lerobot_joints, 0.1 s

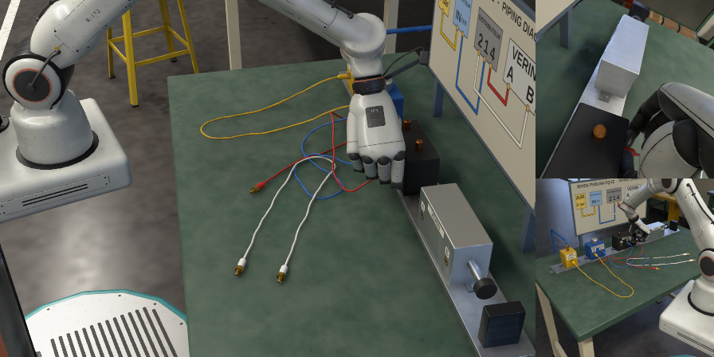R joints 24 43 80 -50 62 98, 662 -362 892, 24 10 -97, -43 -88 -20, 0, tips 21 53 154, 26 78 157, 9 64 89, -14 61 80, -31 59 72. Torso joints 538. Base. Camera -57 -1378 1778, 32 75 -58, 91 -42 -4
{"j1.pos": 24.3, "j2.pos": 43.0, "j3.pos": 80.4, "j4.pos": -49.8, "j5.pos": 62.4, "j6.pos": 98.1, "grip.pos": 0, "thumb_x.pos": 21.0, "thumb_y.pos": 52.9, "thumb_z.pos": 154.1, "index_x.pos": 26.0, "index_y.pos": 78.3, "index_z.pos": 156.6, "middle_x.pos": 9.3, "middle_y.pos": 64.0, "middle_z.pos": 88.9, "ring_x.pos": -14.2, "ring_y.pos": 60.9, "ring_z.pos": 79.5, "little_x.pos": -31.1, "little_y.pos": 59.5, "little_z.pos": 72.1, "t1.pos": 538.4, "forward.pos": 0.0, "left.pos": 0.0, "turn_left.pos": 0.0}

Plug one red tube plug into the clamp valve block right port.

{"j1.pos": 24.3, "j2.pos": 42.4, "j3.pos": 81.4, "j4.pos": -49.9, "j5.pos": 61.5, "j6.pos": 98.0, "grip.pos": 0, "thumb_x.pos": 26.6, "thumb_y.pos": 67.9, "thumb_z.pos": 147.1, "index_x.pos": 29.0, "index_y.pos": 63.3, "index_z.pos": 148.5, "middle_x.pos": 9.3, "middle_y.pos": 63.5, "middle_z.pos": 89.0, "ring_x.pos": -14.9, "ring_y.pos": 60.5, "ring_z.pos": 79.8, "little_x.pos": -30.4, "little_y.pos": 59.1, "little_z.pos": 72.6, "t1.pos": 538.5, "forward.pos": 0.3, "left.pos": -0.1, "turn_left.pos": 0.0}
